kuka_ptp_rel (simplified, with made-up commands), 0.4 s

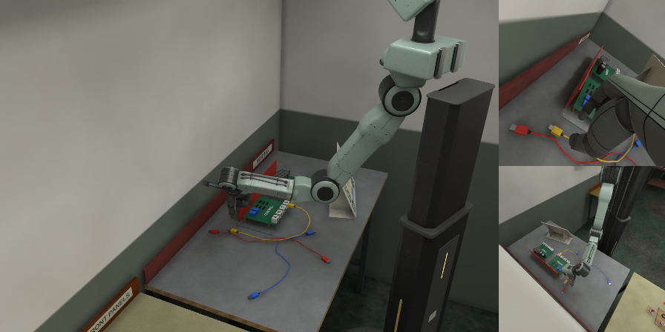R joints -44 26 74 -38 -105 102, 563 286 122, 7 3 -100, 42 -91 0, 16, tips 19 31 149, 20 80 150, 8 52 90, -13 48 80. Torso joints 765. Base. Camera -716 1316 1221, 67 -57 -48, -66 -75 -1

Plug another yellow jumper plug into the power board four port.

PTP_REL {A1 -0.10, A2 1.95, A3 -6.81, A4 1.11, A5 1.56, A6 6.19}
GRIP(16.5)
